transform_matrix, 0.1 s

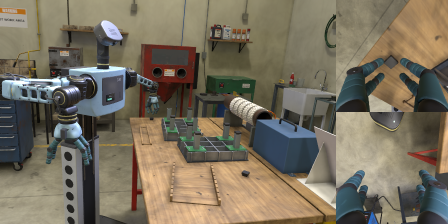R 272 -507 214, 0 0 -100, 91 41 0, 112, tips 19 -64 131, 19 64 131, -19 64 131, -19 -64 131. L 7 732 67, 1 -1 -100, 96 -27 1, 33, tips 19 25 131, 19 -25 131, -19 -25 131, -19 25 131. Base. Camera 885 -1162 619, -35 90 -25, 92 38 6
right matrix: -0.408 0.913 0.000 0.272 0.913 0.408 0.001 -0.507 0.001 0.001 -1.000 0.214; gripper: 0.112; thumb: 0.019 -0.064 0.131; index: 0.019 0.064 0.131; middle: -0.019 0.064 0.131; ring: -0.019 -0.064 0.131
left matrix: 0.267 0.964 0.008 0.007 0.963 -0.267 -0.015 0.732 -0.012 0.012 -1.000 0.067; gripper: 0.033; thumb: 0.019 0.025 0.131; index: 0.019 -0.025 0.131; middle: -0.019 -0.025 0.131; ring: -0.019 0.025 0.131
base: 0.000 0.000 0.000

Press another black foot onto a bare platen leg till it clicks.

right matrix: -0.408 0.913 -0.001 0.272 0.913 0.408 0.001 -0.507 0.001 0.000 -1.000 0.214; thumb: 0.019 -0.065 0.131; index: 0.019 0.065 0.131
left matrix: 0.269 0.963 0.003 0.005 0.963 -0.269 -0.004 0.735 -0.003 0.004 -1.000 0.056; index: 0.019 -0.024 0.131
